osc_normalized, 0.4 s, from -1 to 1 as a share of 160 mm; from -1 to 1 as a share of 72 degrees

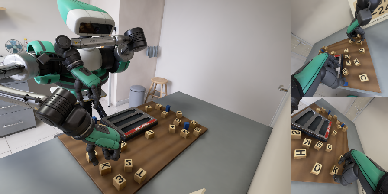R 602 -220 60, 0 0 -100, 31 95 0, 23, tips 15 20 124, 15 73 125, 6 44 74, -10 40 66, -21 39 60. L 402 -161 137, 0 0 -100, -88 -47 0, 23, tips 15 -21 124, 15 -73 125, 6 -43 74, -10 -40 66, -22 -39 60. Base. Camera 910 -423 429, -60 68 -41, 71 69 10

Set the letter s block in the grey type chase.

[0.000, 0.000, 0.000, 0.000, 0.000, 0.000, 0.53, 0.000, 0.000, 0.000, 0.000, 0.000, 0.000, 0.000, 0.000, 0.000, 0.000, 0.000, 0.000, 0.000, 0.000, 0.000, 0.033, 0.060, -0.133, 0.000, 0.000, 0.000, 0.52, 0.000, 0.000, 0.000, 0.000, 0.000, 0.000, 0.000, 0.000, 0.000, 0.000, 0.000, 0.000, 0.000, 0.000, 0.000, 0.000, 0.000, 0.000]
